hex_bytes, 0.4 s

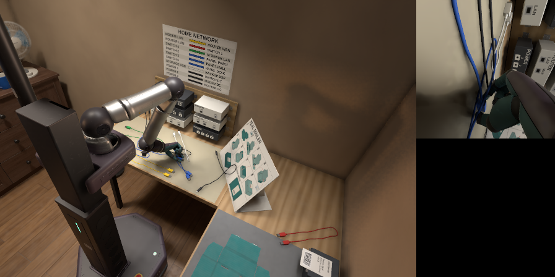R -73 982 970, 74 62 -27, 29 7 95, 13, tips 15 27 125, 15 67 126, 7 43 74, -10 40 66, -22 39 60. Base. Camera 997, 6 64 76, 100 -9 0

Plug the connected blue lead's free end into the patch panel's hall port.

8218017CF800800800DC6800800800800800800800800800800800800800800800800800800
